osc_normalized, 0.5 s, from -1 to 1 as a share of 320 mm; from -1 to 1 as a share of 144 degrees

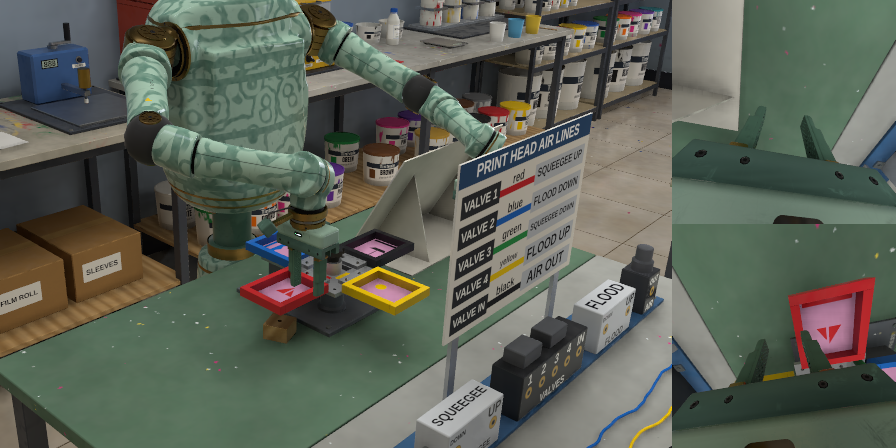R 525 -269 143, 0 1 -100, -100 -2 0, 46. L 559 239 101, 0 0 -100, 100 2 0, 50. Base. Camera 1451 -1226 830, -61 68 -39, 74 68 3

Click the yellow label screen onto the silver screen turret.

[-0.014, -0.353, -0.076, 0.001, -0.002, 0.001, 0.09, 0.000, 0.000, 0.000, 0.000, 0.000, 0.000, 0.10, 0.000, 0.000, 0.000]
